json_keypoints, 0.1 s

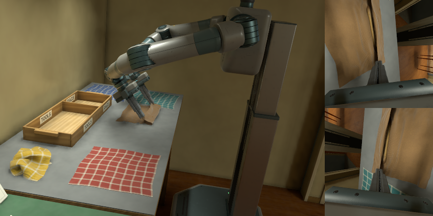R 479 -132 39, -61 1 -79, 79 -1 -61, 2. L 491 104 40, -61 1 -79, -79 0 61, 2. Base. Camera 253 1526 604, 9 -94 -34, -99 -13 10
{"right": {"points": [552.2, -133.1, 134.2, 470.2, -132.3, 46.0, 487.6, -132.4, 32.5]}, "left": {"points": [564.3, 103.5, 134.9, 481.9, 104.4, 47.0, 499.3, 104.3, 33.5]}, "base": [0.0, 0.0, 0.000]}

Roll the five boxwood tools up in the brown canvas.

{"right": {"points": [559.5, -132.1, 128.8, 473.9, -131.6, 43.9, 491.9, -131.7, 29.0]}, "left": {"points": [570.8, 102.9, 127.9, 484.7, 103.8, 43.5, 502.8, 103.8, 28.3]}}
